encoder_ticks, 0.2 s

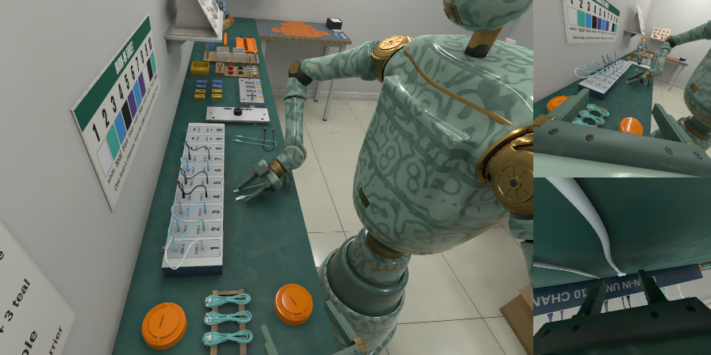R joints 64 48 -122 108 -19 -61 -46, 444 -198 19, 80 28 -53, -34 94 -1, 56. L joints 3 52 4 94 157 -92 123, 408 312 227, 22 -95 -20, -97 -23 -1, 110. Torso joints 382. Base. Camera 532 495 717, -17 -73 -66, -99 15 9
2771,2600,660,3271,1836,1358,1521,56,2079,2641,2095,3115,3833,996,3450,110,382,0,0,2048

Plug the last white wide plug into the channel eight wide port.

2784,2616,656,3293,1836,1374,1515,56,2079,2641,2096,3115,3834,996,3449,110,382,0,0,2048
